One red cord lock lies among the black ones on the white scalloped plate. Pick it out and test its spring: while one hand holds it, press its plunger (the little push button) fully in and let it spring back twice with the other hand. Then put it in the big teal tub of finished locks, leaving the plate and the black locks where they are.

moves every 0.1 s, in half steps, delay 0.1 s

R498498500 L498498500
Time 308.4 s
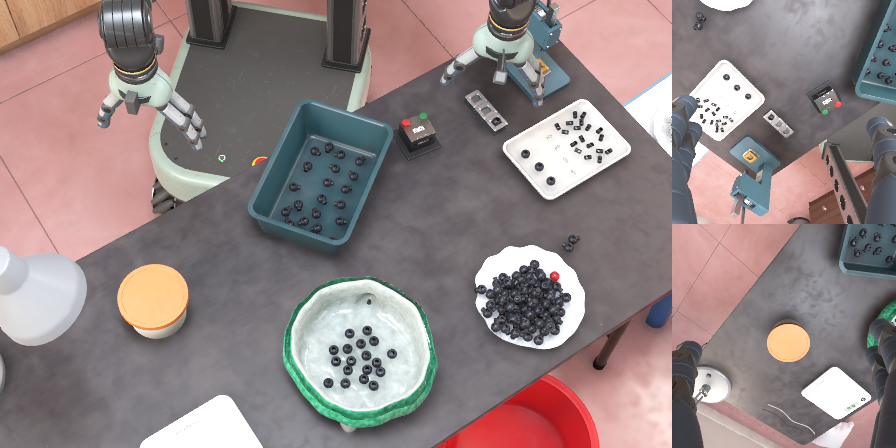C561 R438839478500600500598500480126t500425646i512574647m488574647e435786502 L570851507500600500402500520126t500575645i512426647m488426647e558796528

hold
hold
R500498502
L500498502
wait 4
L500500498t500499500i500501500m500501500
L505510485496502501500t500488500i500512500m500512500
L514524470491504502500i500512500m500512500
L527544448485508505500t500489500i500511500m500511500
L536560432478510506500t500493499i500511499m500511499
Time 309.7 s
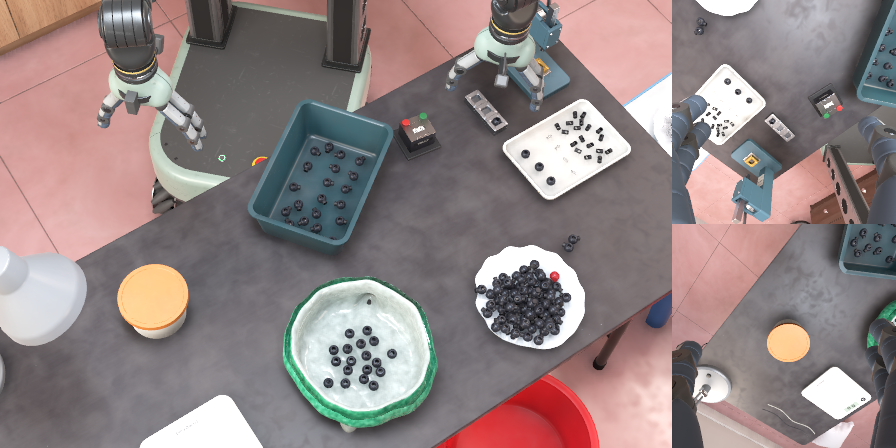C561 R438839479500600500598500480126t500425646i512574647m488574647e435786502 L571853505499600498402500521113t500566646i512436647m488436647e559798527

L542574421475510505500t500494500i500511500m500511500
L547578418471508504500t500494500i500511500m500511500
L549580418471508504500t500494500i500512499m500512499
L552582421471506504500t500493500i500512495m500512495
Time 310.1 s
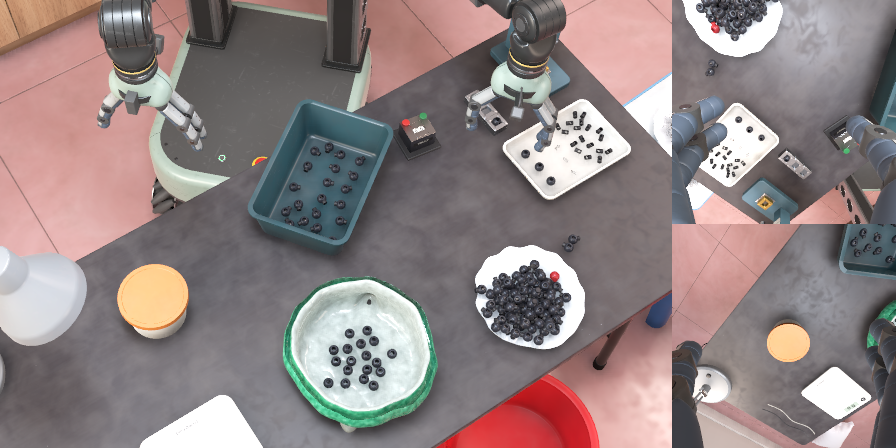C561 R438839478500600500598500480126t500425646i512574647m488574647e435786502 L578864492495599485404499527093t500558646i512448647m488448647e567808522

L554584423471504504500t500492499i500512490m500512490
L557586428469500502500t500491500i500513486m500513486
L558586432469498500500t500491497i500511489m500511489
L561588437469496500500t500491493i500511493m500511493
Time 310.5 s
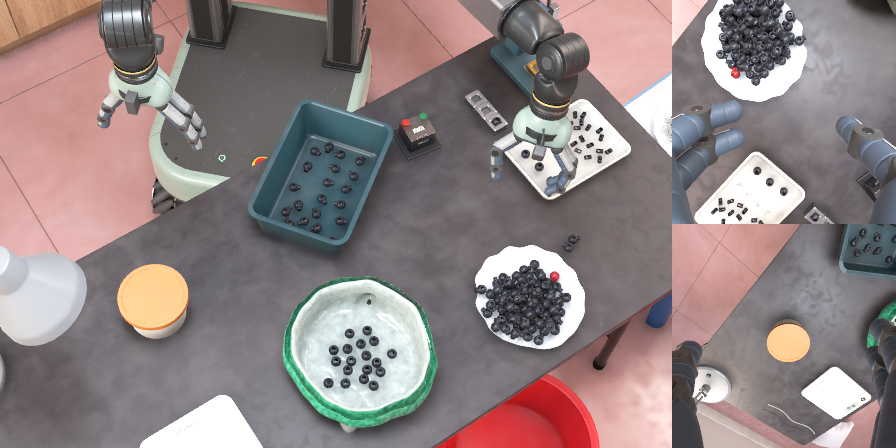C561 R438839478500600500598500480126t500425646i512574647m488574647e435786502 L587879478492595469404501529067t500549645i512464637m488464637e577822517

L562590443470494498500t500491489i500510497m500510497
L561594449472494498500t500488487i500512499m500512499
L549602457478494498500t500489490i500507500m500507500
L533606466486496497500t500491495i500505500m500505500
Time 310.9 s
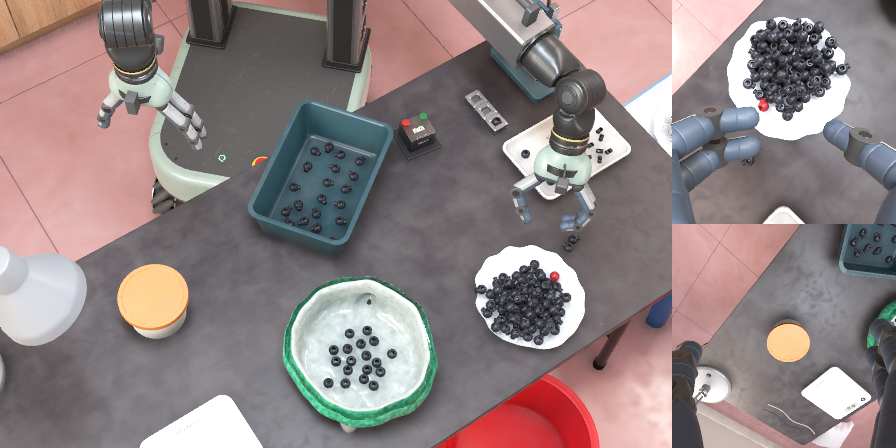C561 R438840478500600500598500480126t500425646i512574647m488574647e435786502 L598895467493588453404506526042t500536635i512477631m488477631e586839516

L517596477492496498500t500494498i500504500m500504500
L505574485t500495500
L500544492t500491500
Lt500494500
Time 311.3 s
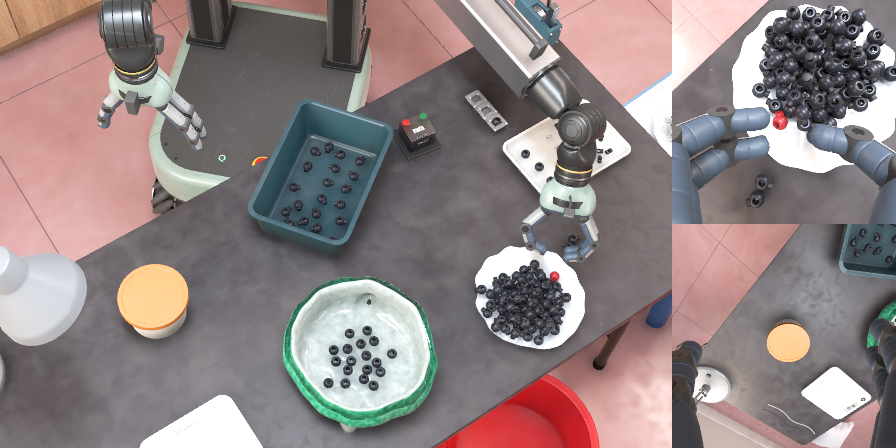C561 R438840478500600500598500480126t500425646i512574647m488574647e435786502 L602912462495585447403508523026t500526629i512483631m488483631e590855513

Lt500494500
Lt500498500
Lt500498499i500503499m500503499
Lt500498500i500501500m500501500
Lt500497498i500503499m500503499
L498494502t500499500i500499500m500499500
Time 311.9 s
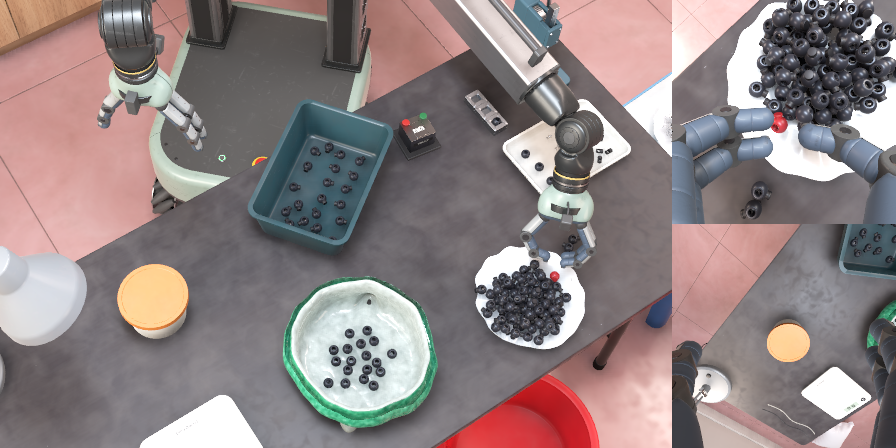C561 R438840478500600500598500480126t500425646i512574647m488574647e435786502 L602914461495585447403509523016t500518629i512485630m488485630e590857513

hold
Lt500500501
L498496500
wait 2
L502516498
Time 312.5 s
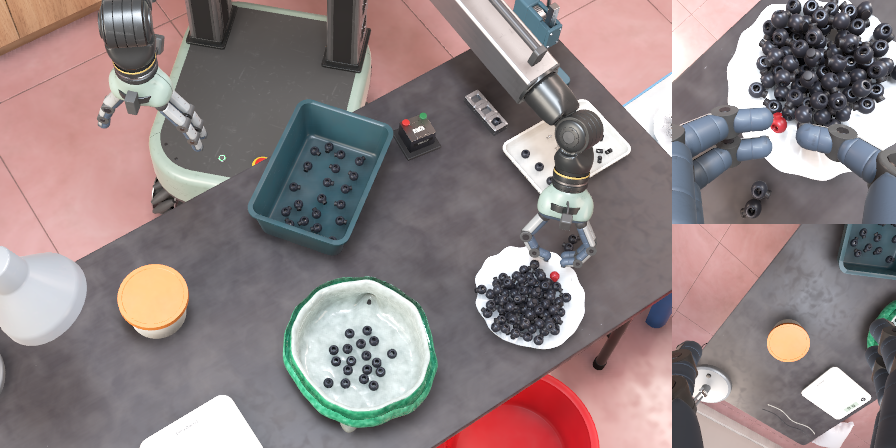C561 R438840478500600500598500480126t500425646i512574647m488574647e435786502 L602914461495585447403509523015t500517629i512484630m488484630e590857513

L505534497
L507546493
L506542489
L505534487
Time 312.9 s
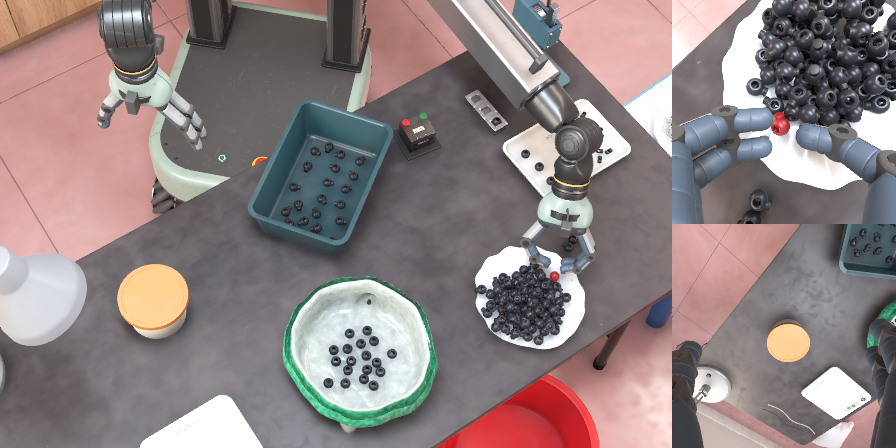C561 R438840478500600500598500480126t500425646i512574647m488574647e435786502 L603920461495585447403508523015t500517629i512484630m488484630e591861512

L503526486
L500518490
hold
Lt500501501
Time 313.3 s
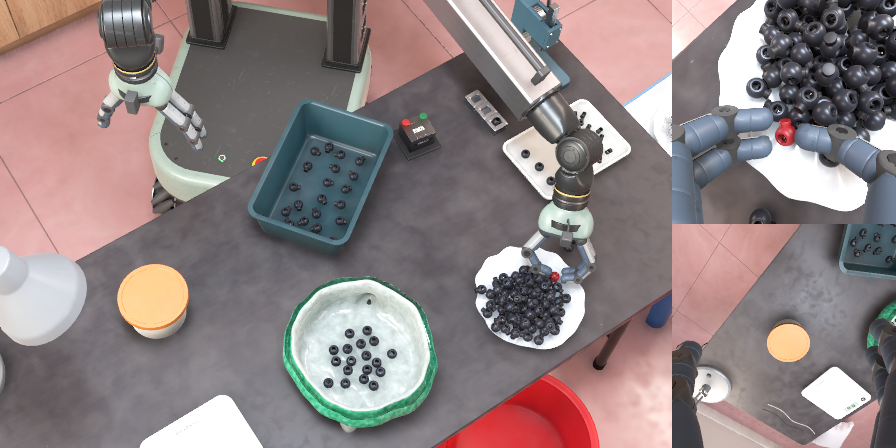C561 R438839479500600500598500480126t500425646i512574647m488574647e435786502 L604924459495585447403508523014t500516628i512484630m488484630e592865510

L498506500t500496501i500505500m500505500
hold
hold
Lt500502501i500505501m500499500
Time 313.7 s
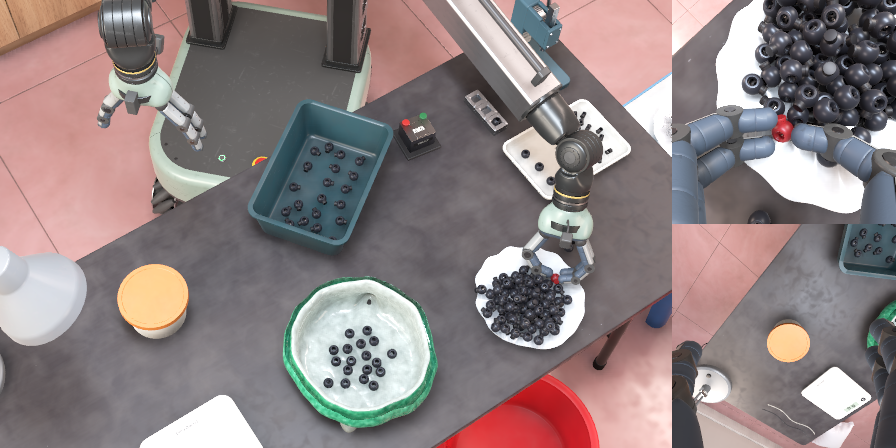C561 R438840479500600500598500480126t500425646i512574647m488574647e435786502 L604924458494585447403508523009t500513629i512488630m488487631e592866510

Li500505500m500498500
Lt500503500i500505500
Lt500499499i500500499m500502499
Lt500496498i500500499m500504499
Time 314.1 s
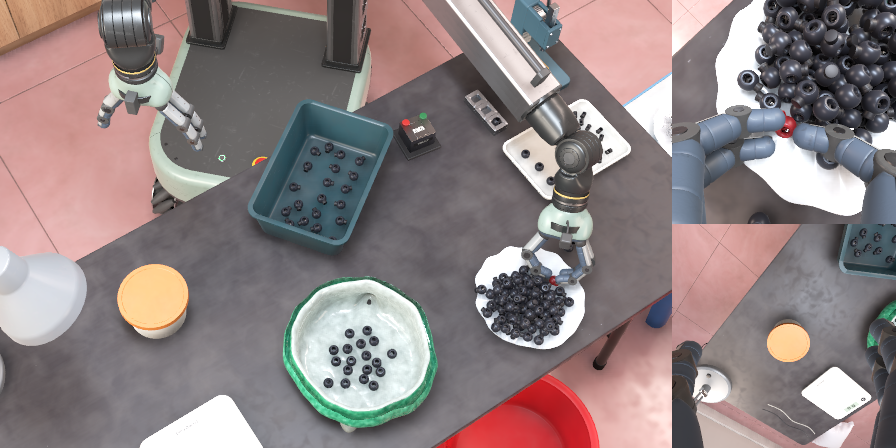C561 R438839478500600500598500480126t500425646i512574647m488574647e435786502 L604924458495585447403508523008t500515629i512493631m488487630e592866510

Li500500499
L500492502
L500484502
L500474502t500498500i500502499m500501500
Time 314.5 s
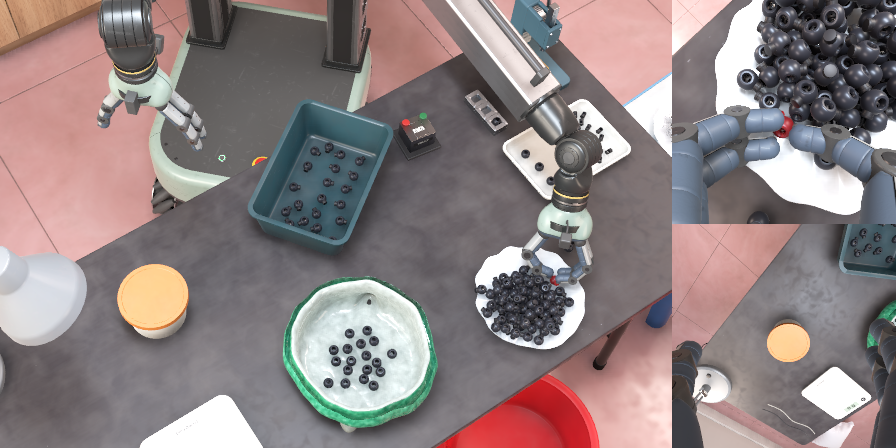C561 R438839478500600500598500480126t500425646i512574647m488574647e435786502 L603924459495585447403509523003t500512628i512492630m488490629e592866510

L497466504t500498500m500502500
L497454505t500498500i500502500
L496448507t500497502i500503501m500504501
L499458506t500497501
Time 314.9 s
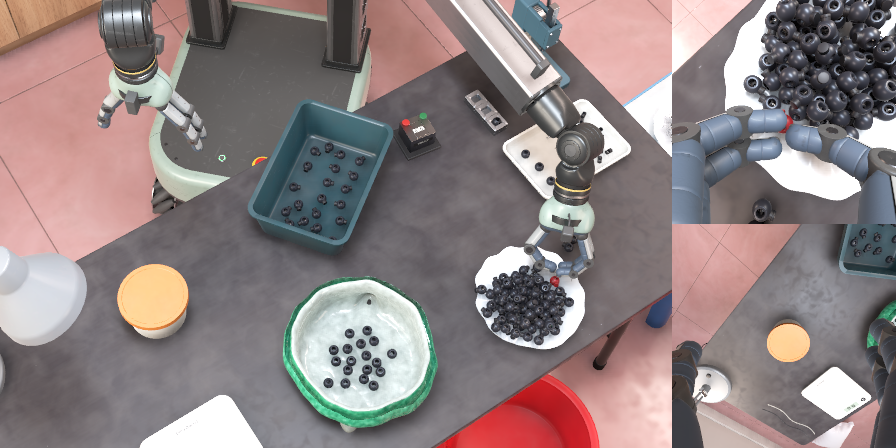C561 R438840478500600500598500480126t500425646i512574647m488574647e435786502 L603918459495585447403509523000t500510628i512494629m488492629e591862510

Lt500497501m500504501
Lt500499500m500501500
Lt500498499i500503499m500502499
Lt500497498m500502498
hold
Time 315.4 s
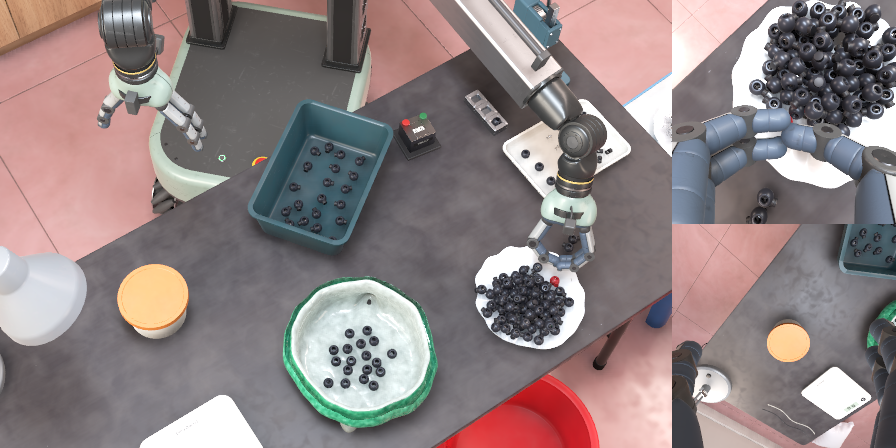C561 R438839478500600500598500480126t500425646i512574647m488574647e435786502 L603915460495585447403509523000t500506628i512497630m488496630e591858511

Lt500501499i500499499m500498499
Lt500508501i500491501m500491501
Lt500513502i500487500m500486501
Lt500512502i500486501
Lt500508500
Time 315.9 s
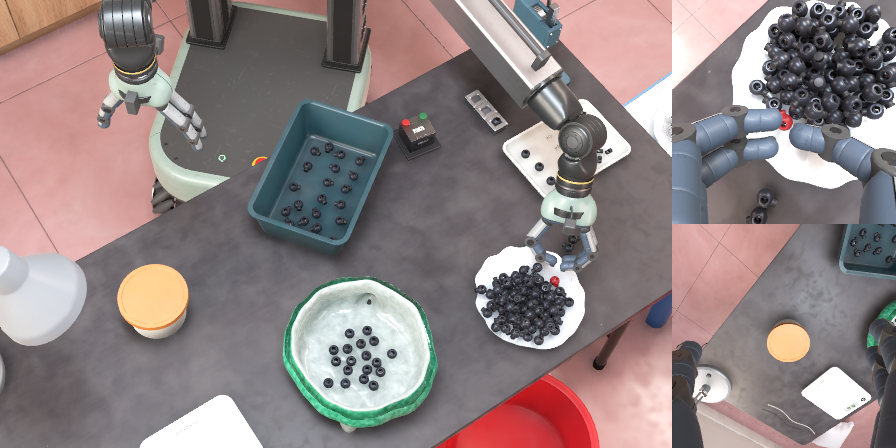C561 R438840478500600500598500480126t500425646i512574647m488574647e435786502 L603915460495585447403509523010t500515630i512488630m488487630e591858511

Lm500496500
hold
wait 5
R498502502
R498510502e500512500 Le500502500
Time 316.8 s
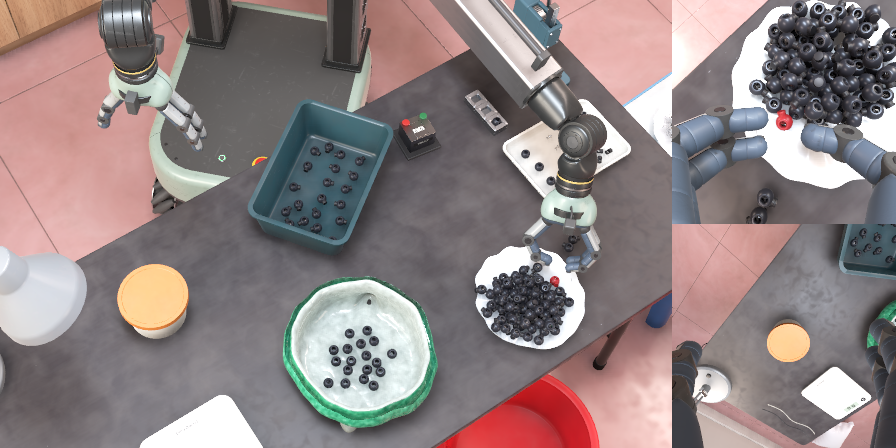C561 R438840478500600500598500480126t500425646i512574647m488574647e435786502 L603915460495585447403509523022t500520629i512481631m488481630e591858511

R498516500e500518500 Le500502500
R498524500 L498496502
R500528500e500530500 L498494500e500502500
R500534502e500536500 Le500502500
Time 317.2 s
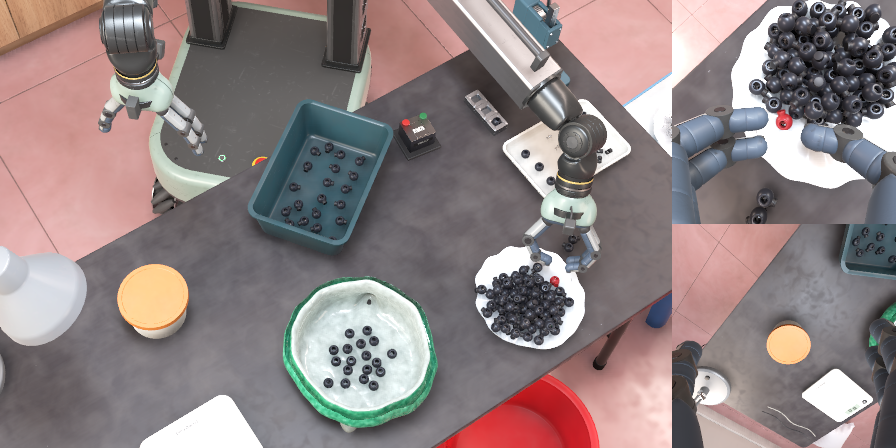C561 R438843478500600500598500480126t500425646i512574647m488574647e435788502 L603915460495585447403509523022t500520629i512481631m488481630e591858511

R500540502e500542500 Le500506500
R498542502e500544500 L500494500e500504502
R498548500e500548500 Le502504500
R498550500e500552500 Le500506502
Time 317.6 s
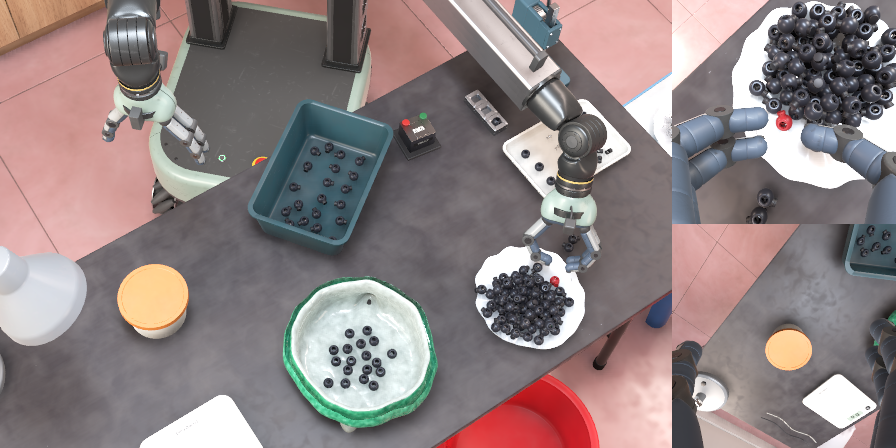C561 R438850479500600500598500480126t500425646i512574647m488574647e435795502 L603914460495585447403509523022t500520629i512481631m488481630e591859511

R498552500e500554500 Le500508502
R498552502e500554500 Le500508502
R498548502e500550500 Le500508502
R498546502e500548500 Le500506500
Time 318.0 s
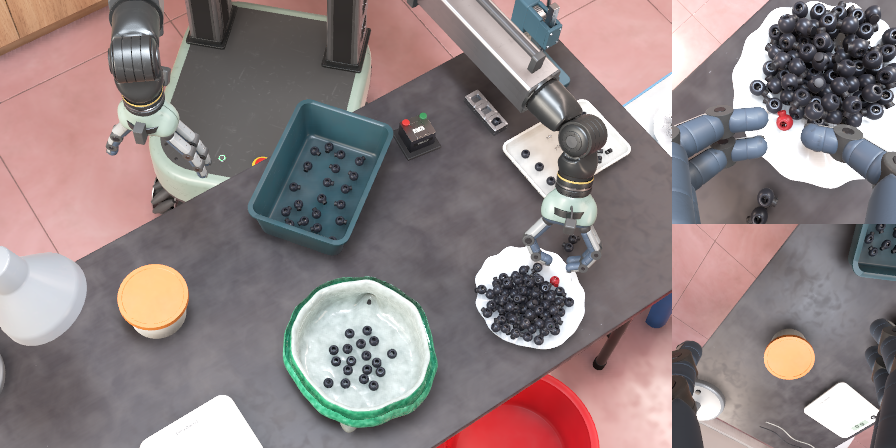C561 R438859478500600500598500480126t500425646i512574647m488574647e435804502 L603914460495585447403509523022t500520629i512481631m488481630e591860511

R500544500e500546500 L498498502e500508500
R500542500e500546500 Le500508500
R500540500e500544500 L498498502e500510500
R498536502e500540500 Le500508500
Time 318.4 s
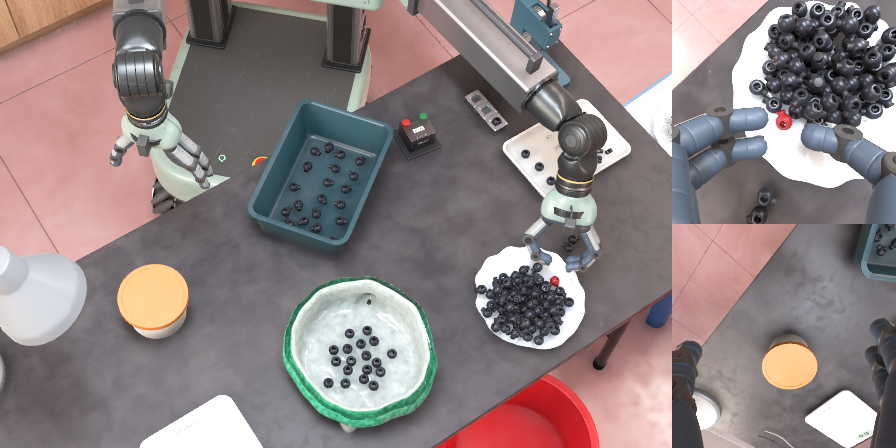C561 R438867478500600500598500480126t500425646i512574647m488574647e435813502 L603915460495585447403509523022t500520629i512481631m488481630e591861512

R498532502e500534500 L500498500e500508498
R498526502e500528500 Le500506500
R498520500e500520500 Le502504498
R498514500
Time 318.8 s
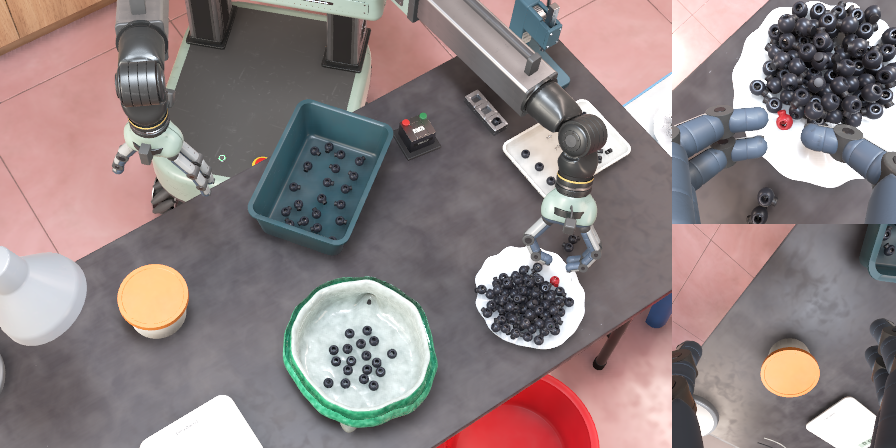C561 R438873479500600500598500480126t500425646i512574647m488574647e435819502 L603914460495585447403509523022t500520629i512481631m488481630e591862512

hold
R500502502
hold
hold
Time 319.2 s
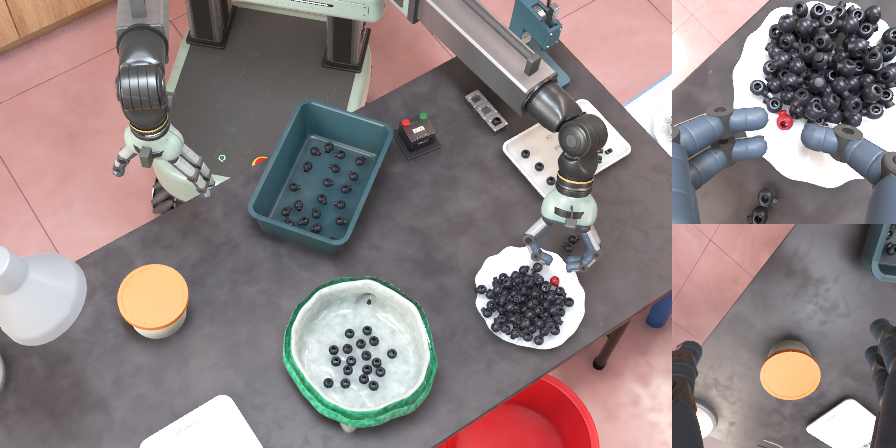C561 R438874478500600500598500480126t500425646i512574647m488574647e435820502 L603914460495585447403509523022t500520629i512481631m488481630e591862512

hold
L498512498493508507500t500496500i500504500m500504500
L499524494487516514500t500494498i500504498m500503499
L502532492482522517500t500496500i500503500m500504500
L502530490482522517500t500495498i500504498m500504498
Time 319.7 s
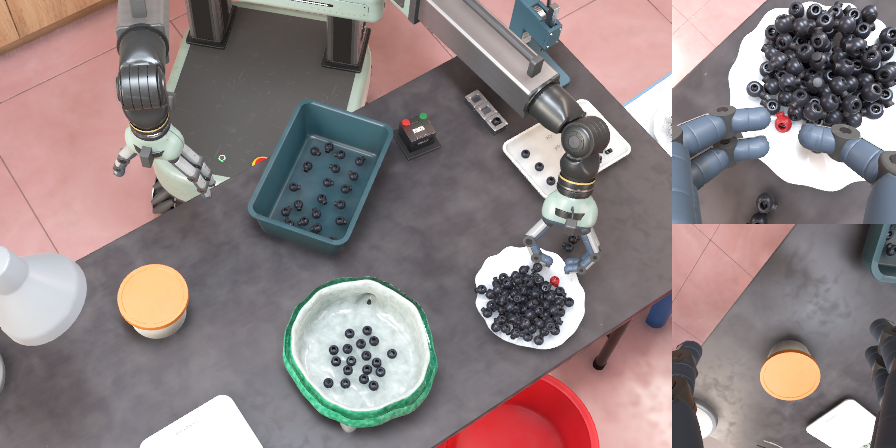C561 R438874479500600500598500480126t500425646i512574647m488574647e435821502 L603916459490583445404506527017t500518629i512484631m488483630e593865512

L502526492485518513500t500500501i500501501m500501501
L501520494488514510500t500497499i500504499m500503499
L499510496493510507500t500502501i500499501m500499501
hold
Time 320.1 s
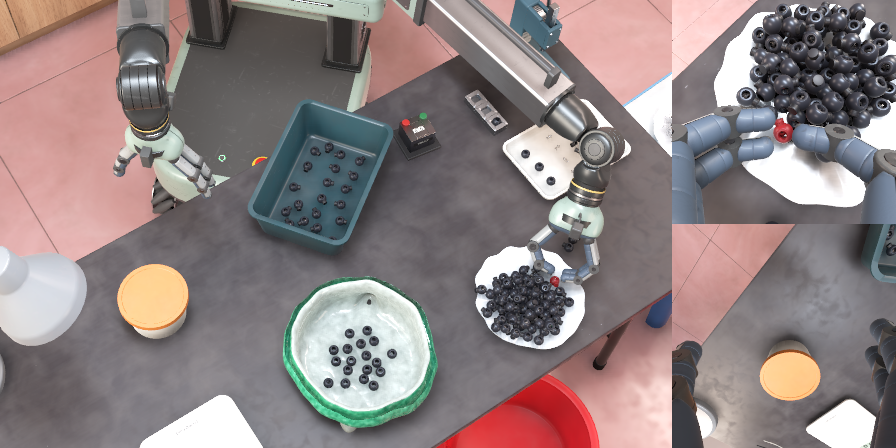C561 R438874479500600500598500480126t500425646i512574647m488574647e435821502 L603921457477576439407501537011t500514628i512486630m488486630e601873513

L500498500t500502501m500499501
Lt500501501
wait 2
L498502500
L496506497
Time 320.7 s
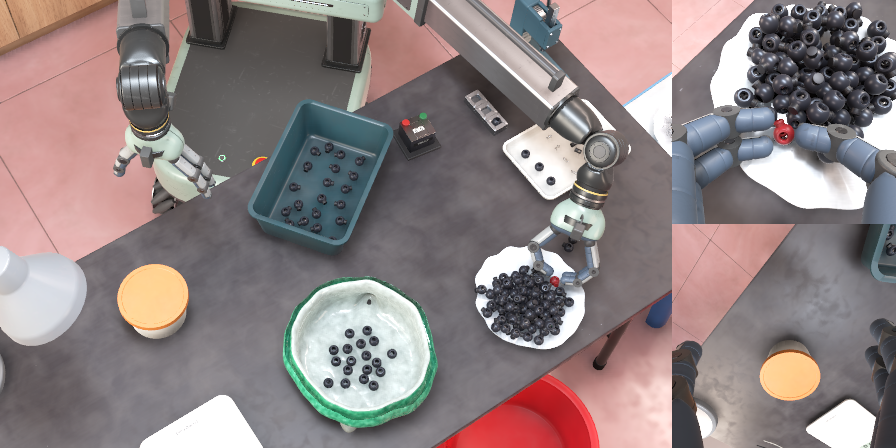C561 R438874479500600500598500480126t500425646i512574647m488574647e435821502 L603922457474575439408500539014t500516630i512485630m488485631e602874513

L497508495
L497508495
hold
L498502500502500500500
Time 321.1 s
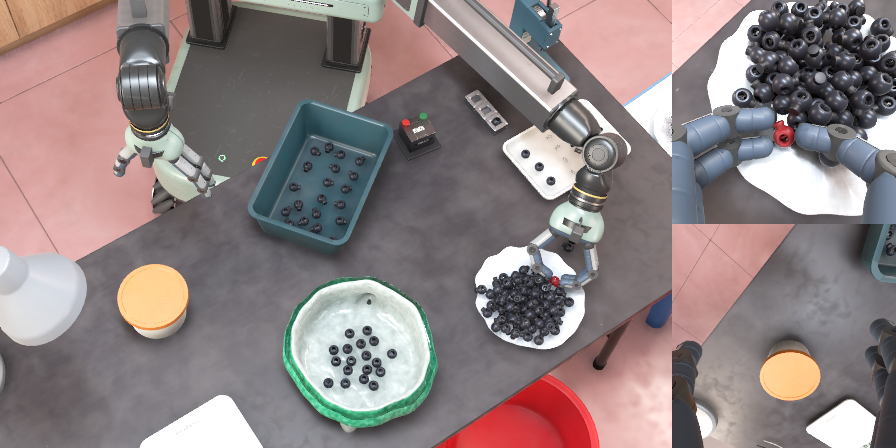C561 R438874479500600500598500480126t500425646i512574647m488574647e435821502 L603924457474575439408500539014t500516630i512485630m488485631e602875512

hold
hold
hold
hold
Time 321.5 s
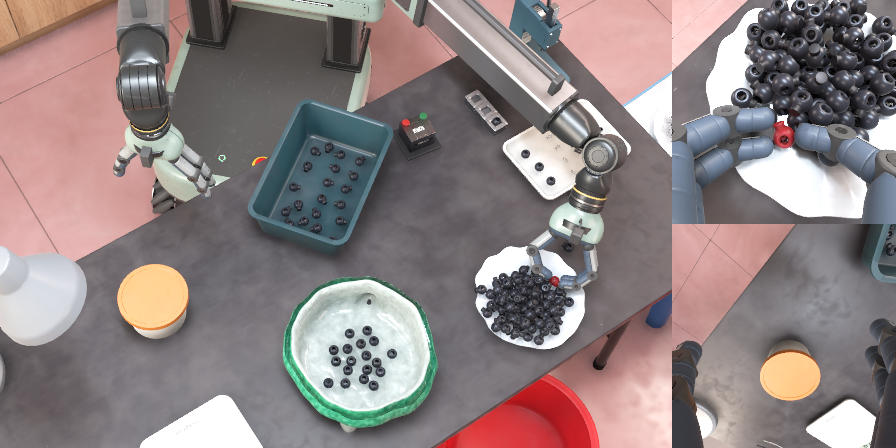C561 R438874479500600500598500480126t500425646i512574647m488574647e435821502 L603924456474575439408500539014t500516630i512485630m488485630e602876512

hold
hold
hold
Lt500496500i500503500m500503500
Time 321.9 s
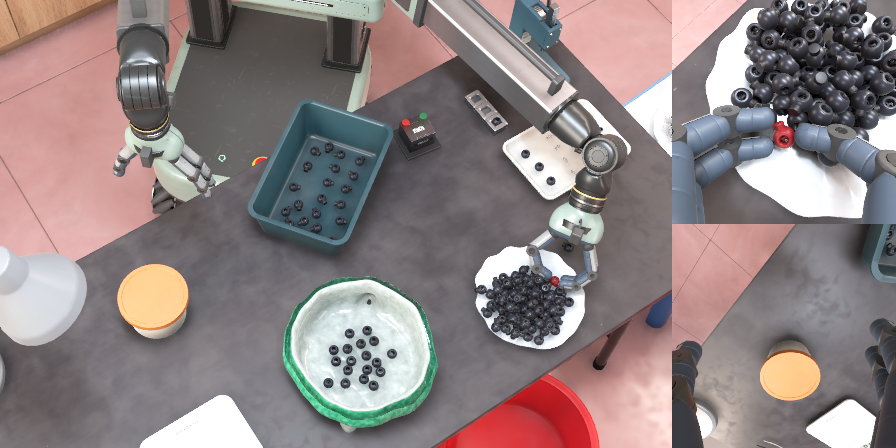C561 R438874479500600500598500480126t500425646i512574647m488574647e435821502 L603924456474575439408500539014t500516630i512485630m488485630e602876512

Lt500495500i500505500m500505500
Lt500495500
Lt500500499i500505500m500499500
Li500505500
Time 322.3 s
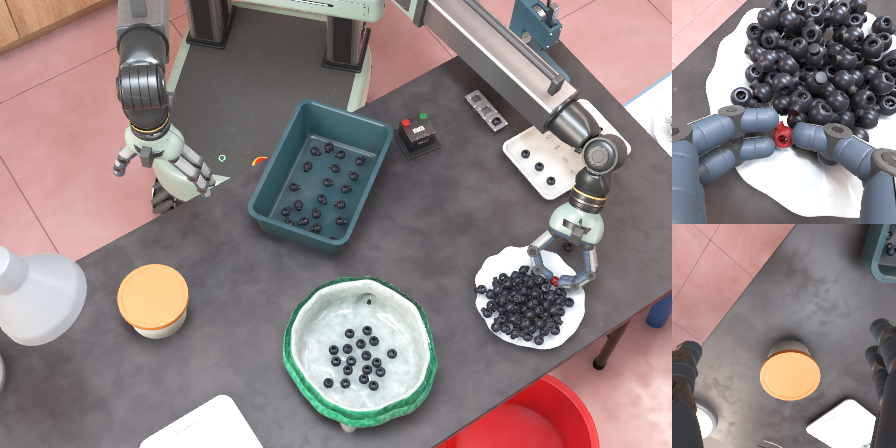C561 R438874479500600500598500480126t500425646i512574647m488574647e435821502 L603924456474575439408500539009t500514631i512489631m488486631e602876512

Li500505500m500500499
Li500500499
Lt500497499i500500499m500502500
hold
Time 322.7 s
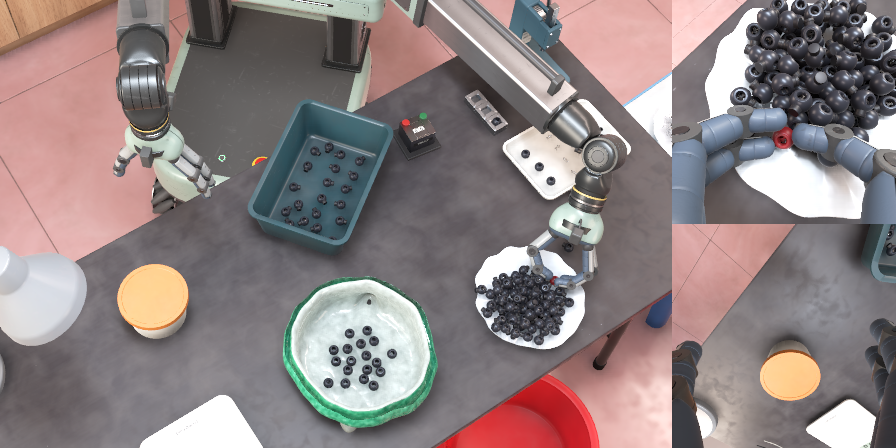C561 R438874479500600500598500480126t500425646i512574647m488574647e435821502 L603924456474575439408500539007t500514629i512494630m488486630e602876512

hold
L502498502m500503499
L501498504i500501500
L505496505500498498500
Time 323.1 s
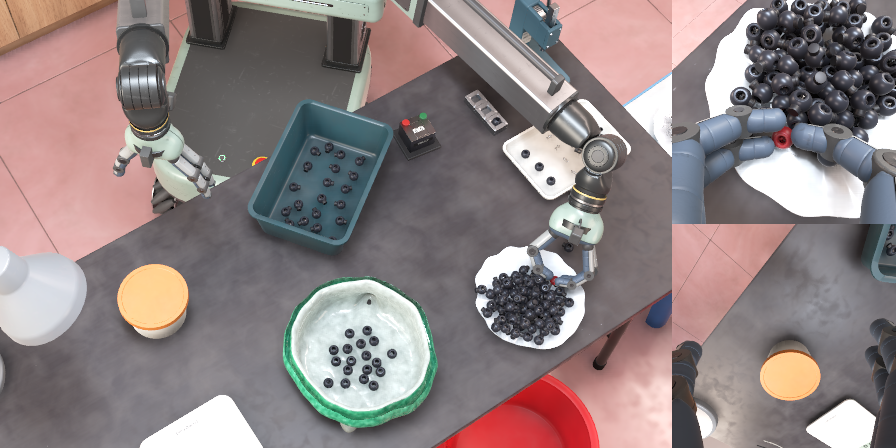C561 R438874479500600500598500480126t500425646i512574647m488574647e435821502 L603924456474575439408500539007t500514630i512493630m488486631e602876512

L505496505503496496500
L507496504507494493500
R498498500 L508498502512494490500i500499500
L510498500515494487500
